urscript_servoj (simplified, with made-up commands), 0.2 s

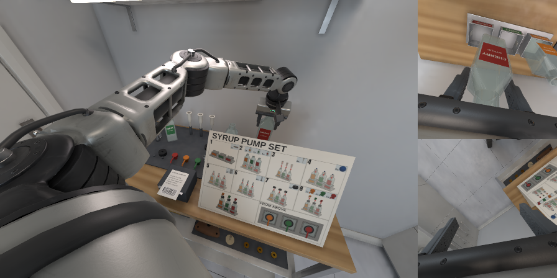R joints -18 131 40 103 -49 94 -144, 371 -283 432, 0 0 -100, 0 100 0, 110. L joints 99 27 -109 62 90 -71 58, 629 231 215, 27 11 -96, -39 92 0, 59. Torso joints 484. Base. Head 44 40. Camera 101 60 547, 55 54 -64, 70 -71 0
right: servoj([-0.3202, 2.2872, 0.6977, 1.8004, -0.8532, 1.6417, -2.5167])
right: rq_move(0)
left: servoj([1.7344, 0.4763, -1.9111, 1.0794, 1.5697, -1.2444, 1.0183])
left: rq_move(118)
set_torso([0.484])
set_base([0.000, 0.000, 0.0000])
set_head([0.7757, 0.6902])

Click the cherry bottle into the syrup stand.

right: servoj([-0.3168, 2.2883, 0.6995, 1.7986, -0.8501, 1.6458, -2.5165])
left: servoj([1.6724, 0.3798, -1.9169, 0.9614, 1.5681, -1.2091, 1.0232])
left: rq_move(141)
set_torso([0.482])
set_base([0.000, 0.000, -0.0003])
set_head([0.7729, 0.6901])
